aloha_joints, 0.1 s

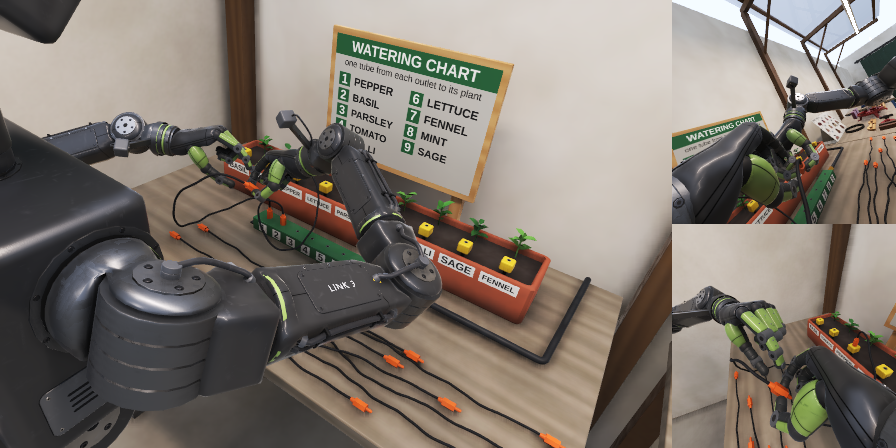R joints 70 18 -64 81 102 -64 13, 458 91 204, -54 39 -75, 59 81 -1, 5, tips 17 28 107, 20 50 108, 7 45 62, -10 43 56, -22 42 51. L joints 24 57 -25 118 115 -30 -37, 450 118 241, 26 -72 -64, -45 50 -74, 23, tips 15 -20 125, 16 -73 125, 6 -43 75, -10 -40 66, -21 -39 59. Torso joints 414. Base. Camera -97 -470 664, 70 45 -56, 58 -81 8
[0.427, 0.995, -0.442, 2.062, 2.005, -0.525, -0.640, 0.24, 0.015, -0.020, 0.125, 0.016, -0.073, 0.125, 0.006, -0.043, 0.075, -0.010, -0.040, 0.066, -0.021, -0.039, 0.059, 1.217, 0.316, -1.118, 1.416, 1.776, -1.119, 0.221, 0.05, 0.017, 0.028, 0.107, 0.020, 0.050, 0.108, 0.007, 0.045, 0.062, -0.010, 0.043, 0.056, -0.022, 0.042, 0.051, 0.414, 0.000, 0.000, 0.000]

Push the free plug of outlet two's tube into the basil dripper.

[0.449, 0.986, -0.466, 2.062, 1.982, -0.537, -0.639, 0.19, 0.015, -0.026, 0.125, 0.016, -0.068, 0.125, 0.007, -0.043, 0.074, -0.010, -0.040, 0.067, -0.021, -0.039, 0.059, 1.217, 0.316, -1.118, 1.416, 1.777, -1.119, 0.220, 0.00, 0.018, 0.031, 0.104, 0.021, 0.042, 0.102, 0.007, 0.045, 0.062, -0.010, 0.043, 0.056, -0.021, 0.041, 0.051, 0.414, 0.000, 0.000, 0.000]
